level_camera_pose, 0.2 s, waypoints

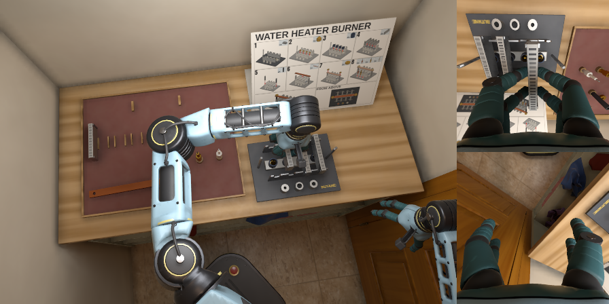R 463 942 88, 0 100 0, -68 0 73, 112, tips 19 -66 131, 19 66 131, -19 66 131, -19 -66 131. L 163 904 300, -1 100 0, -99 -1 -14, 8, tips 18 12 130, 19 -12 130, -19 -12 130, -19 12 130. Base. Camera 1077, 0 95 30, 100 0 0
R616736272500600500432500573112t500500500i500500500m500500500r500500500 L541726325499600500401499486008t500500500i500500500m500500500r500500500 B500500500

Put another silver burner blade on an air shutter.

R616735272 L547736324500600500401500486000t500483492i500527484m500525486r500476487
